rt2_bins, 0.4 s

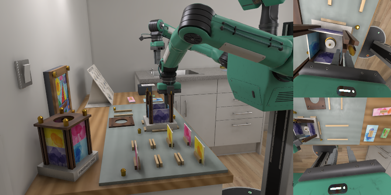R 468 -403 1111, 0 1 -100, 18 -98 -1, 31. L 459 -128 911, 0 0 -100, -100 0 0, 17. Base. Camera 688 881 1225, -11 -96 -25, -99 12 -3

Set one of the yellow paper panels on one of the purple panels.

0 128 128 128 128 128 128 182 128 128 137 128 128 128 215 128 128 128
